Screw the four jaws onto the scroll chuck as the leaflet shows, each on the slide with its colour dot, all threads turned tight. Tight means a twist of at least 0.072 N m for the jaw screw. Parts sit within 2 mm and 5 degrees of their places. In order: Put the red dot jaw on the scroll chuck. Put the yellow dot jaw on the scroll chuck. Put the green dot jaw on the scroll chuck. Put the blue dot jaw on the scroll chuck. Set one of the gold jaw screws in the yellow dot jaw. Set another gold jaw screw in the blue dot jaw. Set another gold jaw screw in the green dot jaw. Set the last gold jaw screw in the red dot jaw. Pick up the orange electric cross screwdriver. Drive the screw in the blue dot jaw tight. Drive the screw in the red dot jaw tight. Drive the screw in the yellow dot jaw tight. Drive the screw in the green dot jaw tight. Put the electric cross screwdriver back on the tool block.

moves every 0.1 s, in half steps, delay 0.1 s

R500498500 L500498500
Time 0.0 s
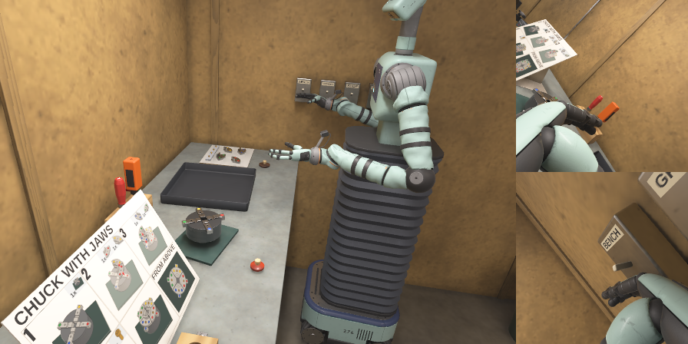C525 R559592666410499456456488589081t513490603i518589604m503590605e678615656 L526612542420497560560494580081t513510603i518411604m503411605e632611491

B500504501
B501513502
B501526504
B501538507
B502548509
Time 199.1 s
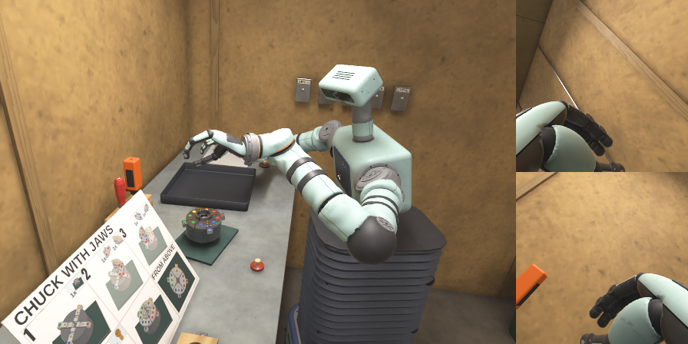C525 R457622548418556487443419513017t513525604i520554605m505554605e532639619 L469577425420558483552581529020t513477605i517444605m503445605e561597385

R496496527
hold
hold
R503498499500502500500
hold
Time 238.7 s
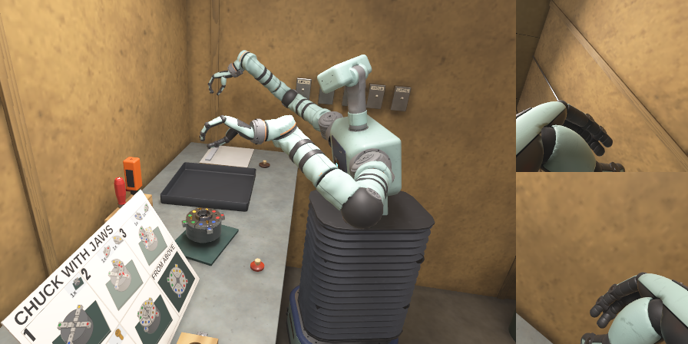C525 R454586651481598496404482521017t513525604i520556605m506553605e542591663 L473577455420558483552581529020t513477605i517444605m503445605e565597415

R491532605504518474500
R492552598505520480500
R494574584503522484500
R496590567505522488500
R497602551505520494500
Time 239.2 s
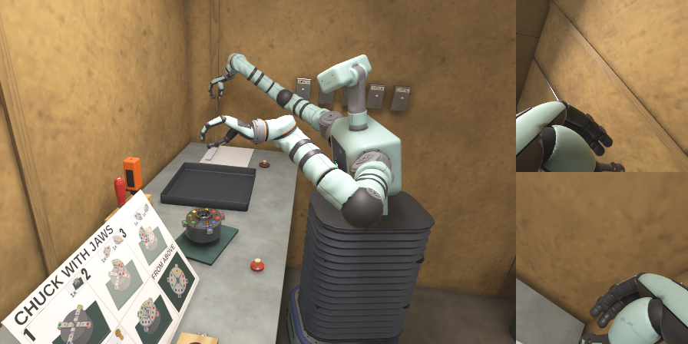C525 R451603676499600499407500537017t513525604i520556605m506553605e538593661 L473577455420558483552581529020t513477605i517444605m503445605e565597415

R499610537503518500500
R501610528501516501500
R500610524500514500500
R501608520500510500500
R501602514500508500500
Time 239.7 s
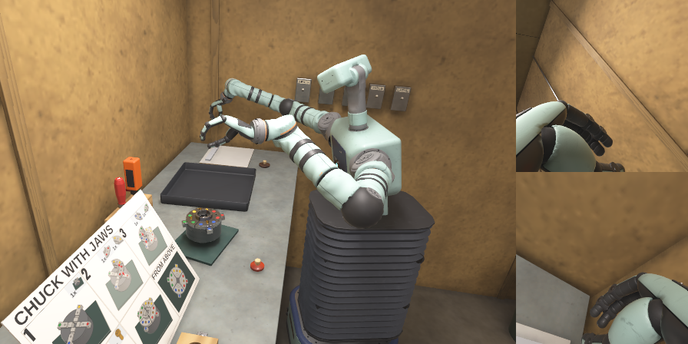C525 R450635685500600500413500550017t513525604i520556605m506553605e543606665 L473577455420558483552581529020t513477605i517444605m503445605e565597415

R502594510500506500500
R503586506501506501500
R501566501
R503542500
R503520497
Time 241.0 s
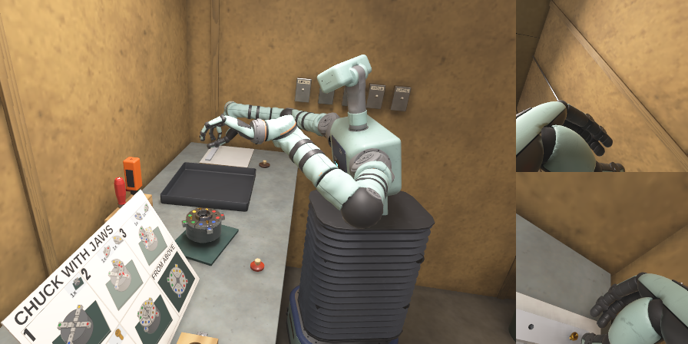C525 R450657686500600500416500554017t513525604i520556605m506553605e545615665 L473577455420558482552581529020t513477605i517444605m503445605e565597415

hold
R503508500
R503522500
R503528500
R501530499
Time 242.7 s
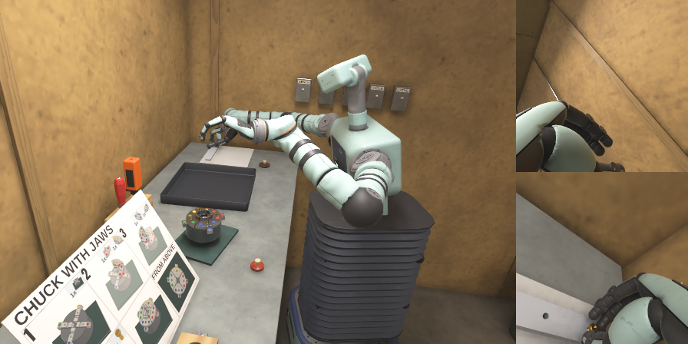C525 R450666687500600500416500554008t513529604i520551605m506548605e544619664 L473577455420558482552581529020t513477605i517444605m503445605e565597415

Rt500503500i500496500m500495500
Rt500503500i500496500
Rt500499500i500498500m500499500
Rt500501500i500500499
hold
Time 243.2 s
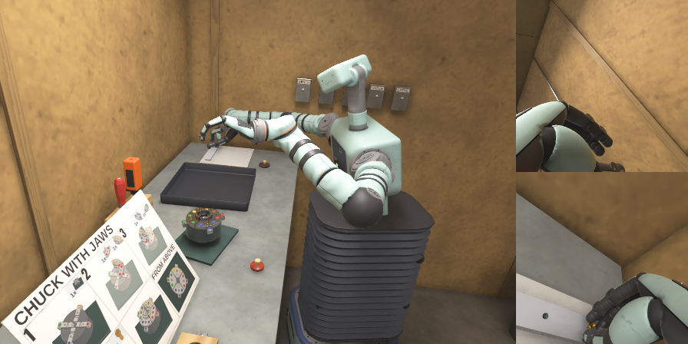C525 R450666687500600500416500554003t513530605i520547606m506543605e544619664 L473577455420558482552581529020t513477605i517444605m503445605e565597415

Rt500503500i500499500m500499500
Rt500503499
hold
hold
R503494497i499498499
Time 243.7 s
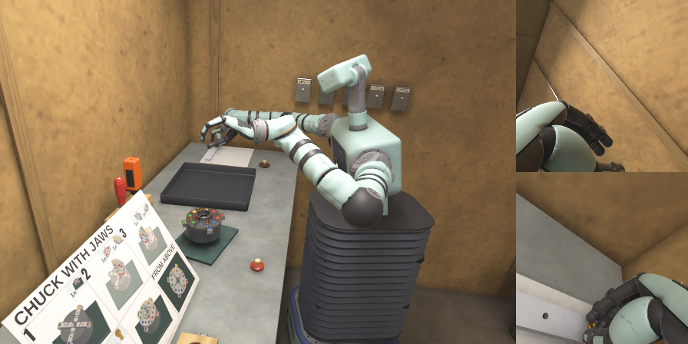C525 R450666687500600500416500554002t513531604i521548606m506543606e544619664 L473577455420558482552581529020t513477605i517444605m503445605e565597415

hold
R503490500
R503486500
R503482500
R503476500
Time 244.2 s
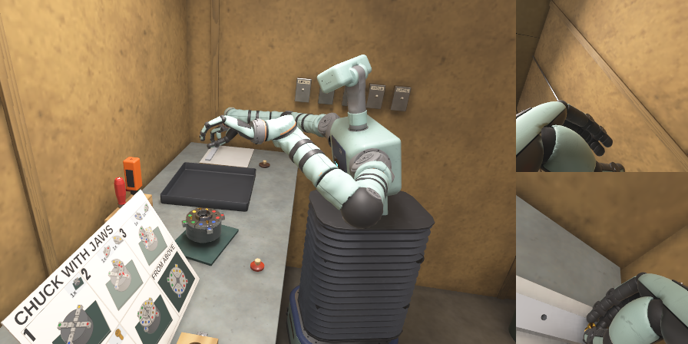C525 R450664687500600500415500553002t513531604i520547605m506543606e544618665 L473577455420558482552581529020t513477605i517444605m503445605e565597415

R501466499
R503452497500498500500
R504428496500492500500
R502406491500484500500
R503392484500476500500
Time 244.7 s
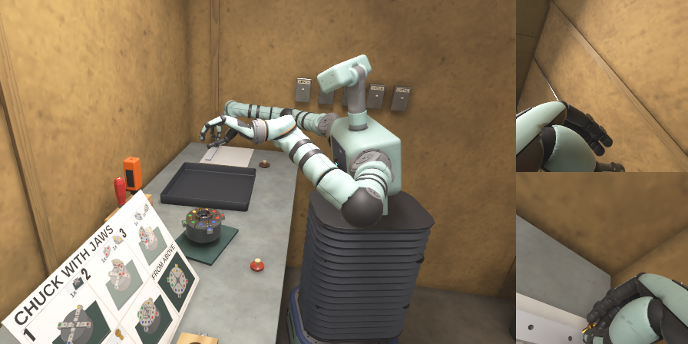C525 R450651686500600500413500550002t513531604i520547605m506543606e545612666 L473577455420558482552581529020t513477605i517444605m503445605e565597415

R503382476500470500500
R501380469499462499500
R502380462499454499500
R503390443500446500500
R503408422500440500500
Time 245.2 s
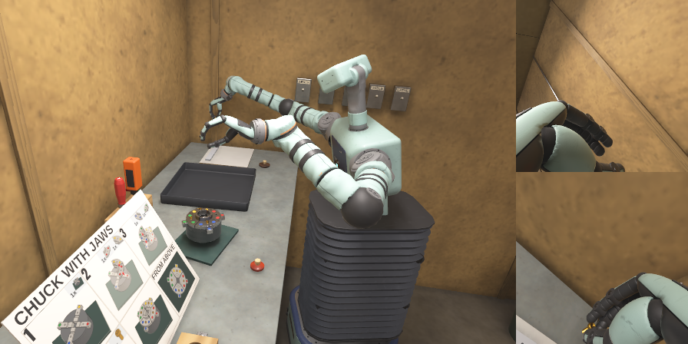C525 R450619678500600500401500515002t513531604i520547605m506543606e540601663 L473577455420558482552581529020t513477605i517444605m503445605e565597415

R503434405500436500500e471474476
R503458392500434500500e471486476
R503478384499434499500
R501494380499434499500
R501502377499436499500
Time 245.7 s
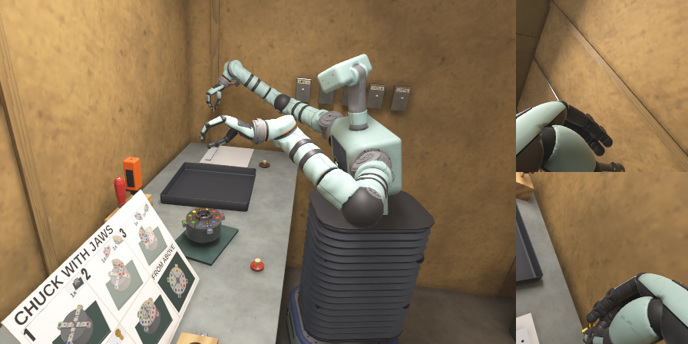C525 R451606649500600501411500454002t513531604i520547605m506543606e533598656 L473577455420558482552581529020t513477605i517444605m503445605e565597415

R501506374499442499500
R503520375499450499500
R503538384499458499500
R504560401499466499500
R503574419499474499500
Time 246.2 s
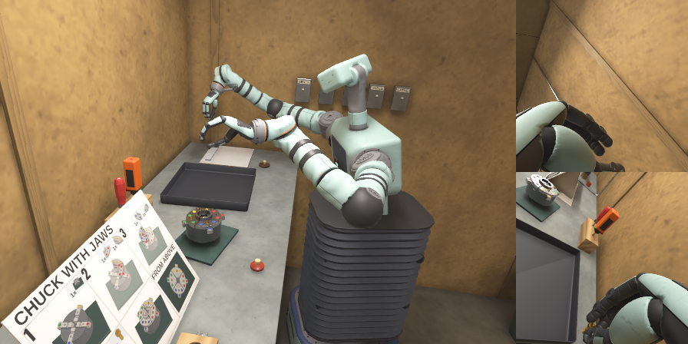C525 R451612617500600501443501418002t513531604i520547605m506543606e524605647 L473577455420558482552581529020t513477605i517444605m503445605e565597415

R503564446499482499500
R503544470499488499500
R504520487
R504504496
R503498500
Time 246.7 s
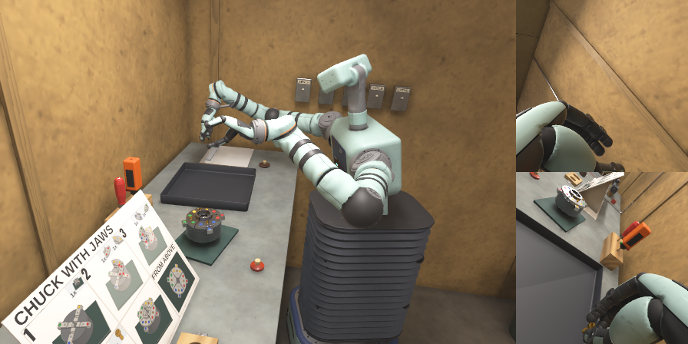C525 R452625606500600501454501411002t513531604i520547605m506543606e523612645 L473577455420558483552581529020t513477605i517444605m503445605e565596415

hold
hold
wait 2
R504498501
hold
R501498501
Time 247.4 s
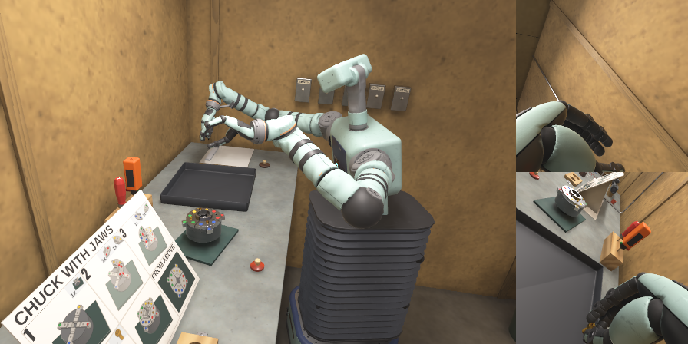C525 R452625606501600500454501411002t513531604i520547605m506543606e523612645 L473577455420558483552581529020t513477605i517444605m503445605e565597415

hold
hold
B500501504
B500504515
B500508530
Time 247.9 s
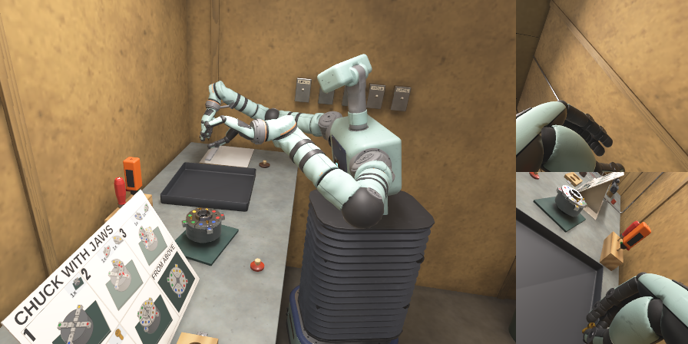C525 R451625605501600500455500411002t513531604i520547605m506543606e521612642 L474577453420558482552581529020t513477605i517444605m503445605e568597413

B501512545
B501515556
B500517564
B500518567
B500517566
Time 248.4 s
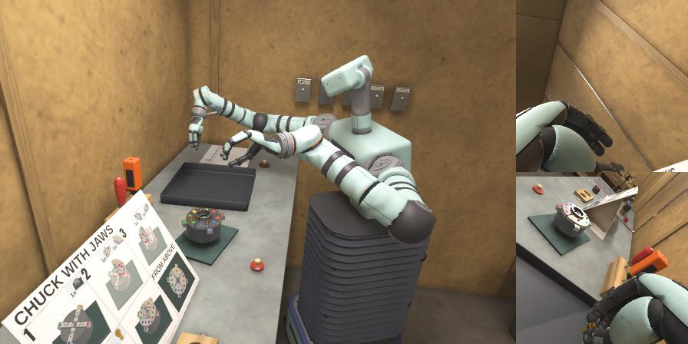C525 R443626562501600501474501403002t513531604i520547605m506543606e503612611 L496578419426558466545580539020t513477605i517444605m503445605e599596398

B500516562
B500514553
B500511540
R502498504498500501500 B500506525
R501498506
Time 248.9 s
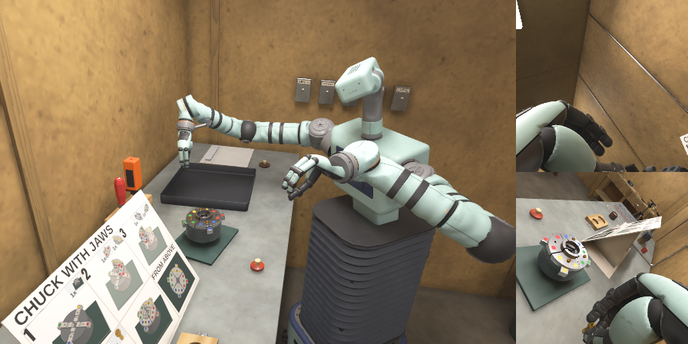C525 R444625520500600501494501400002t513531604i520547605m506543606e494612584 L524578390434558452536580547020t513477605i517444605m503445605e626596391

hold
hold
hold
hold
hold
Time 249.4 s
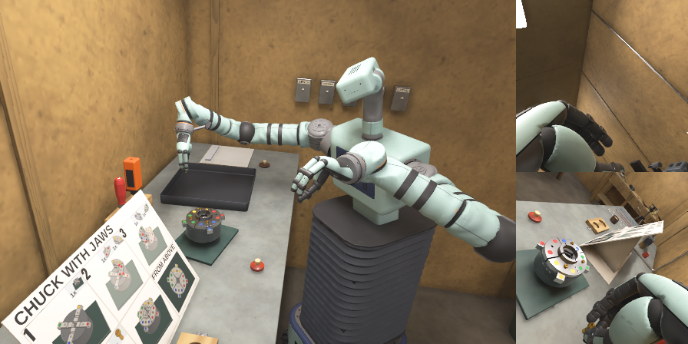C525 R444625519500600500495500400002t513531604i520547605m506543606e494612584 L525577390434558451536581547020t513477605i517444605m503445605e626597391

hold
hold
E503500
E520502
E549506
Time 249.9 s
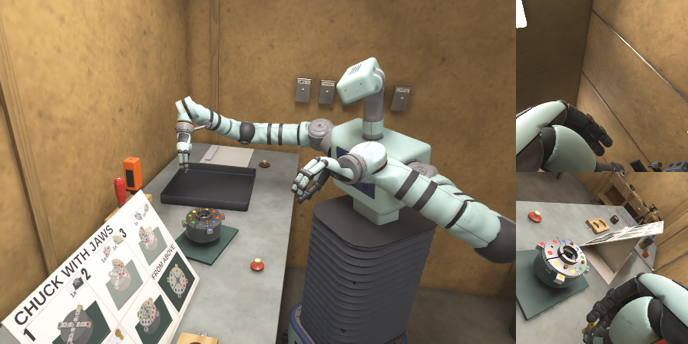C525 R444625519500600500494500400002t513531604i520547605m506543606e494612584 L525577390434558451536581547020t513477605i517444605m503445605e626597391

E583510
E610513
E624514
E623514
E606512
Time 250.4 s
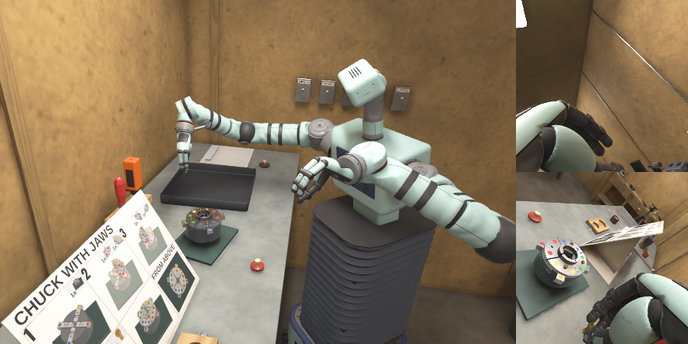C525 R444625519500600500494500400002t513531604i520547605m506543606e494612584 L525577390434558452536581547020t513477605i517444605m503445605e626597391

E575508
hold
hold
hold
hold
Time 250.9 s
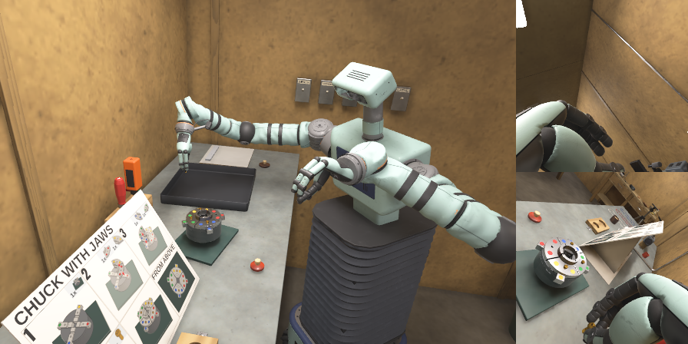C525 R444625519500600500494500400002t513531604i520547605m506543606e494612584 L525577390434558452536581547020t513477605i517444605m503445605e626597391

hold
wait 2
R515498487500496500500
R530498470500492500500
R549498448500482500500
R564500428500470500500
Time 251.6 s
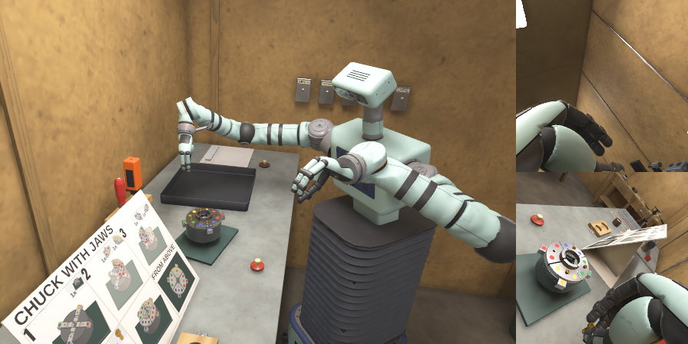C525 R448625514500600500499500400002t513531604i520547605m506543606e493613581 L525577390434558451536581547020t513477605i517444605m503445605e626597391

R574500417500454500500
R578502413498444499500
R575510414498446499500
R569522422500454500500
R553544443500466500500
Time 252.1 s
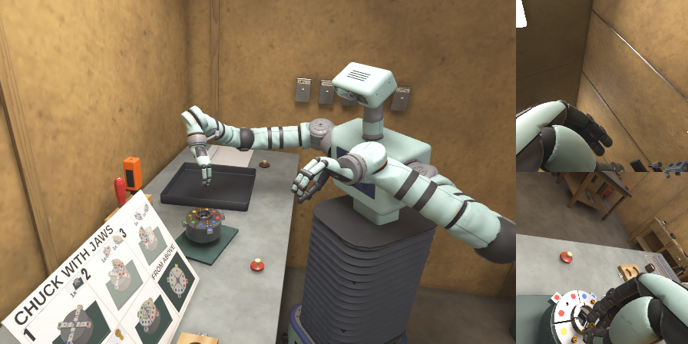C525 R468628491500600500543500410002t513531604i520547605m506543606e493615563 L525577389434558451536580547020t513477605i517444605m503445605e626597391

R533562467498480499500
R516558485498490499500
R505542498
R503522504
hold
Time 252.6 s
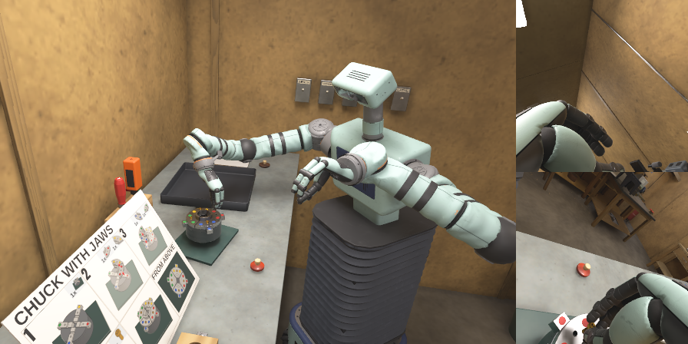C525 R474642484500600500556500417002t513531604i520547605m506543606e495623560 L525577390434558452536580547020t513477605i517444605m503445605e626596391

hold
hold
R501500503500500496500
R499504502500500491500
R500504500499500493500
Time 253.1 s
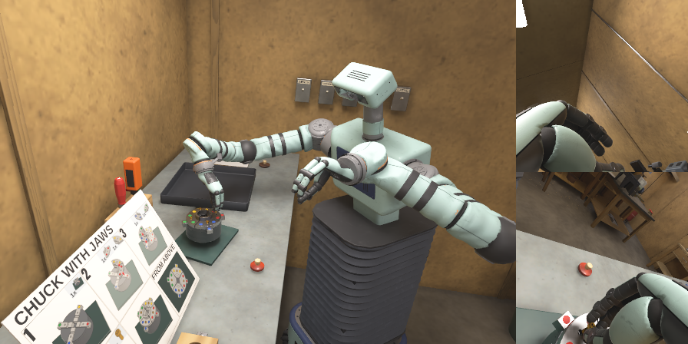C525 R474643484503600500556498417002t513531604i520547605m506543606e495623559 L525577389434558452536581547020t513477605i517444605m503445605e626596391

R502502501
R503500504
R503500504
R503502504
R502502501
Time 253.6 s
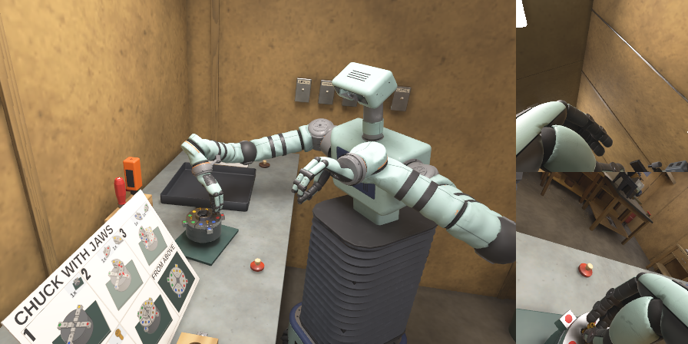C525 R475645484505600500556497417002t513531604i520547605m506543606e495624559 L525577389434558452536581547020t513477605i517444605m503445605e626596391

hold
hold
hold
R500500504
R498502504
R499502502
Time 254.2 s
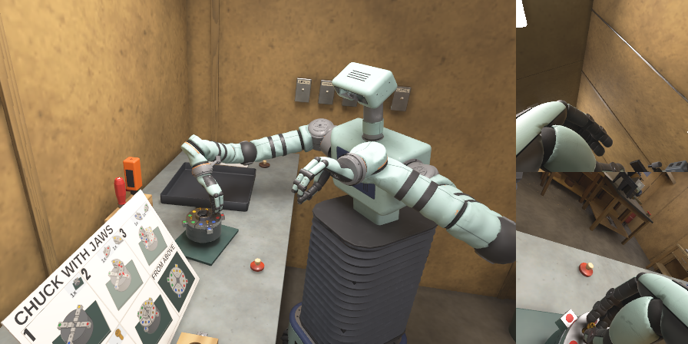C525 R474645484505600500556497417002t513531604i520547605m506543606e495625559 L525577389434558452536581547020t513477605i517444605m503445605e626596391

R501500503
R501502503
hold
R501500503
hold
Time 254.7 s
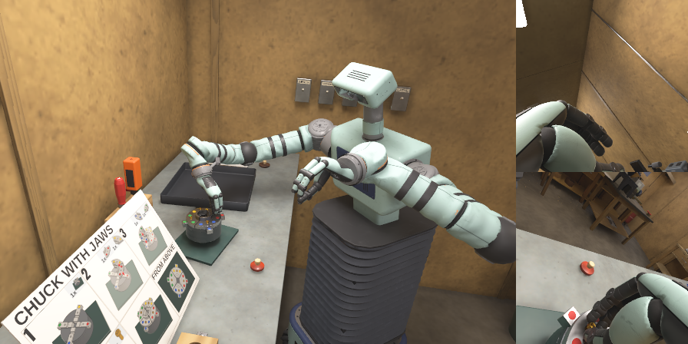C525 R474646484505600500556497417002t513531604i520548605m506543606e496625559 L525577389434558452536581547020t513477605i517444605m503445605e626597391

hold
Ri500499500
Rt500501500
Rt500499500i500501500m500501500
Rt500498500i500501500m500502500
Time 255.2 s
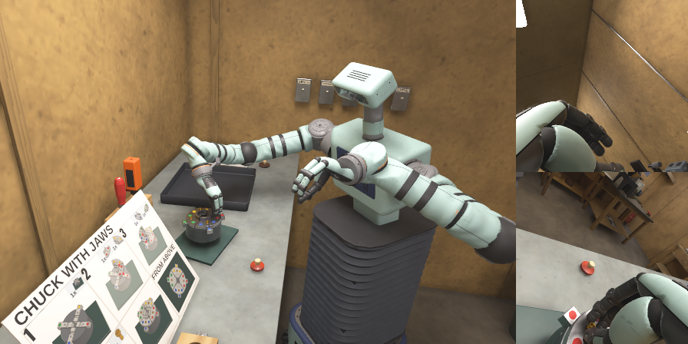C525 R474646484505600500556497417002t513531604i520548606m506543605e496625559 L525577389434558452536581547020t513477605i517444605m503445605e626597391

Rt500498500i500502500m500503500
Rt500497500i500503500m500503500
Rt500494500i500506500m500508500
Rt500493500i500505500m500512500
Rt500493500i500503500m500512500
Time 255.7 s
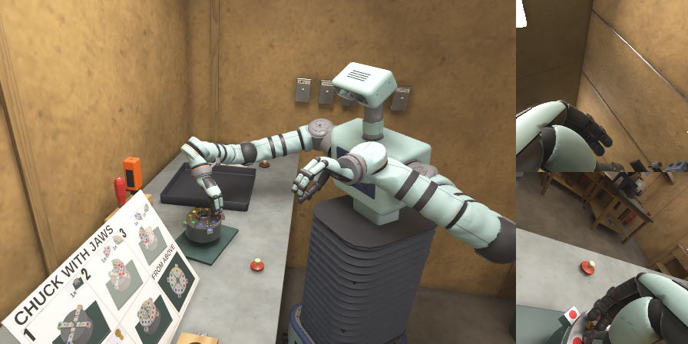C525 R474647484505600500556497417012t513526604i520553606m506548605e496625559 L525577389434558452536581547020t513477605i517444605m503445605e626597391

Rt500495500m500505500
Rm500499500
R501486503
R501470503t500501500
R502448501500506500500t500503500
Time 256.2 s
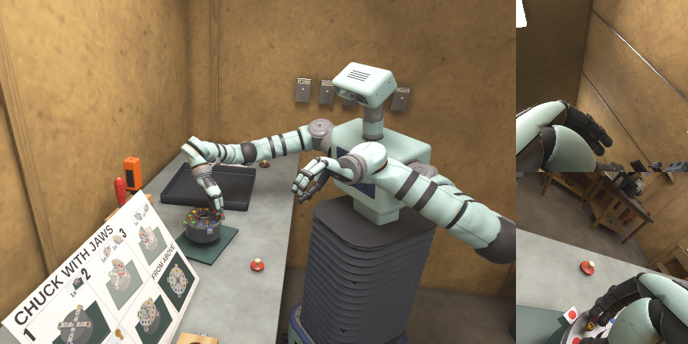C525 R474645484504600500556497417021t512521604i520554606m506554605e495623559 L525577389434558452536581547020t513477605i517444605m503445605e626596391

R502428505500516500500t500504500
R492416523501534503500e490466526
R484412539500552504500
R481424546496560509500
R480440548493564515500
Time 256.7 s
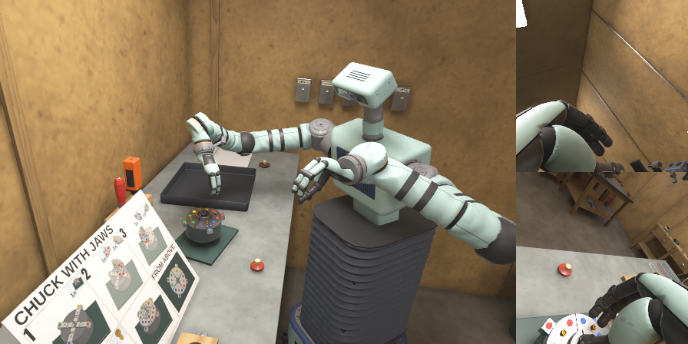C525 R471624489501600499527499404017t513525604i520554606m506554605e493614570 L525577389434558452536581547020t513477605i517444605m503445605e626596391

R482452544491564515500
R484456539488562516500
R487458538486562516500e508490550
R488460536483562517500
R488462534478560519500
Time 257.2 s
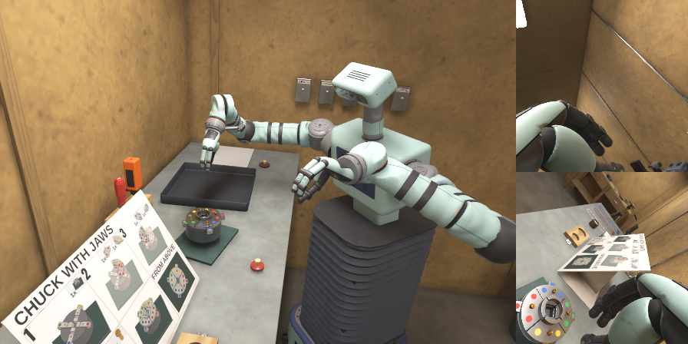C525 R466612500483598493467487407017t513525604i520554606m506554605e494609587 L525577390434558452536581547020t513477605i517444605m503445605e626596391

R488462534475558521500
R488460534472556522500
R488460536470554521500
R486458540465552523500
R484454543461548526500e506514516
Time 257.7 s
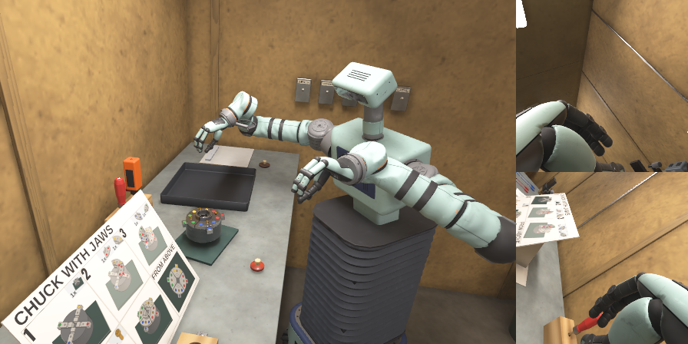C525 R461601509457589484430455444017t513525604i520554606m506554605e497607597 L525577390434558452536581547020t513477605i517444605m503445605e626597391

R482448549458544529500e508518517
R476442555458540529500
R472432564465528528500
R471430566474516528500
R477442553484508521500
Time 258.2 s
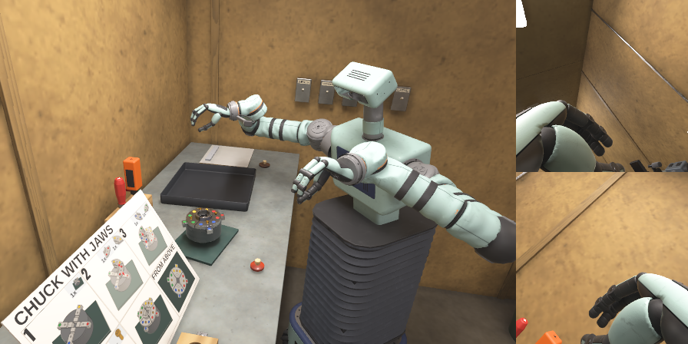C525 R453584524429565474435425491017t513525604i520554606m506554605e501608606 L525577390434558452536581547020t513477605i517444605m503445605e626596391

R483462536494504513500
R492480518
hold
hold
hold
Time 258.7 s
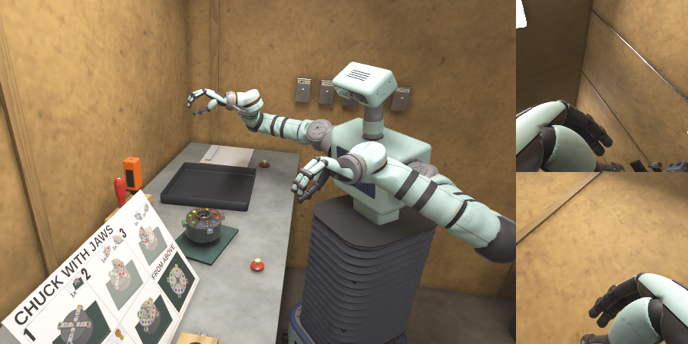C525 R450577531423558473441419497017t513525604i520554606m506554605e503607609 L525577390434558452536581547020t513477605i517444605m503445605e626597391

hold
hold
B502503500
B507510500
B515520500
B522530500
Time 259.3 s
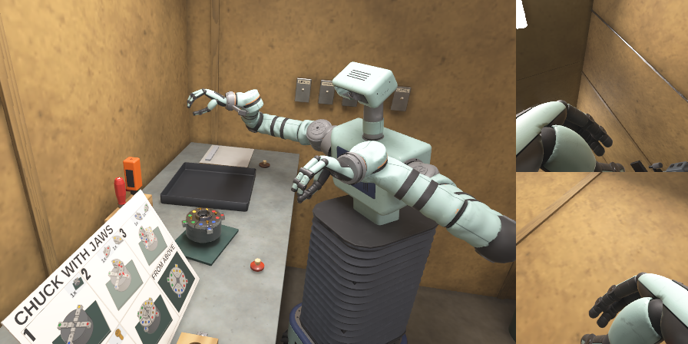C525 R449577529423557473441419497017t513525604i520554606m506554605e502607603 L525576388434557451536581547020t513477605i517444605m503445605e625597385

B528538500
B533544500
B535547500
B536548499
B535547499
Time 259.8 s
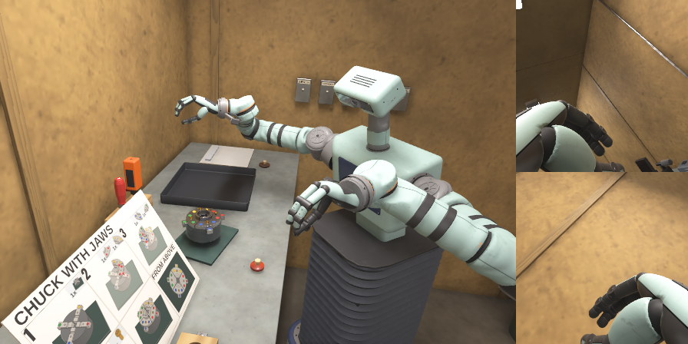C525 R445577498423558473441419496017t513525604i520554606m506554605e498607574 L520578357434558452536580547020t513477605i517444605m503445605e620597355

B533544500
B528538500
B522530500
B515521500
B507510500
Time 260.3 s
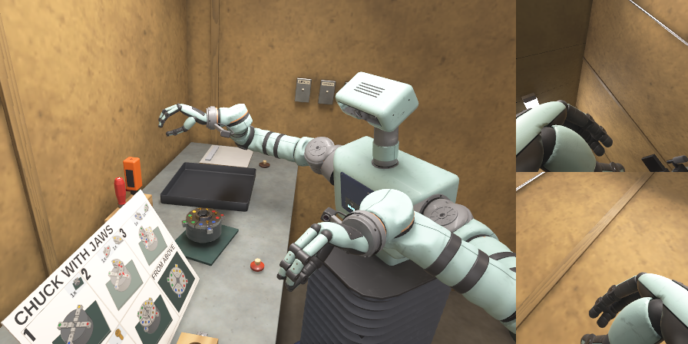C525 R441577472423558474441419496017t513525604i520554606m506554605e495606551 L516578330434558452536580548020t513477605i517444605m503445605e617596332

hold
hold
hold
hold
hold
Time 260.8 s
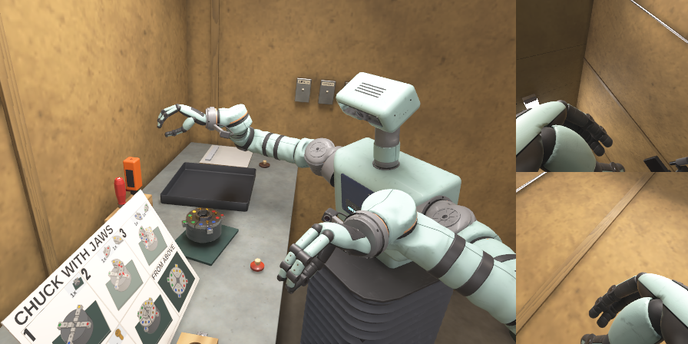C525 R441577472423558473441419497017t513525604i520554606m506554605e495607550 L516577331434557451536581547020t513477605i517444605m503445605e617596331

hold
hold
hold
hold
hold
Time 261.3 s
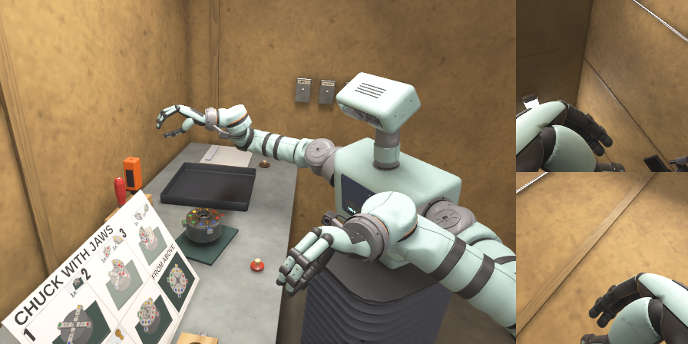C525 R441577472423558473441419497017t513525604i520554606m506554605e495607550 L516577330434558452536581547020t513477605i517444605m503445605e617596331

Rt500498501i500503501m500501501
Rt500489502i500512502m500508502
Rt500477502i499524501m499520502
Rt500470499i498527499m498525501
Rt500474497i497523497m498525499
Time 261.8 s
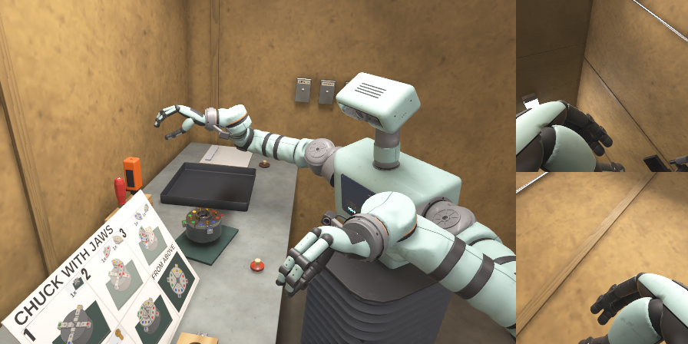C525 R441577471423558473441419497046t512510607i520571608m505566607e495607550 L516577330434558452536581547020t513477605i517444605m503445605e617596331

Ri498513497m498519498
Ri499506498
hold
hold
E488497
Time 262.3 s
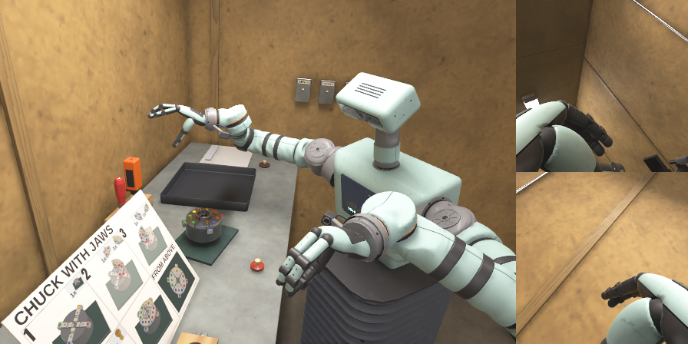C525 R441577471423558473441419497081t512490603i518588605m503589606e495607550 L516577330434558452536581547020t513477605i517444605m503445605e617596331

E462489
E429479
E400470
E383465
E384465
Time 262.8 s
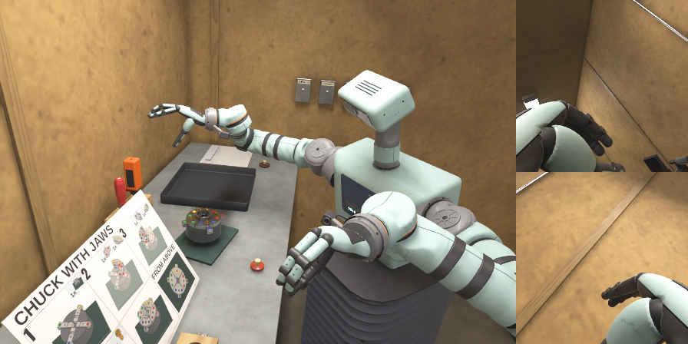C525 R441577471423558473441419497081t512489603i518588605m503589606e495607550 L516577330434558452536581547020t513477605i517444605m503445605e617596331

E402471
E434481
hold
hold
hold
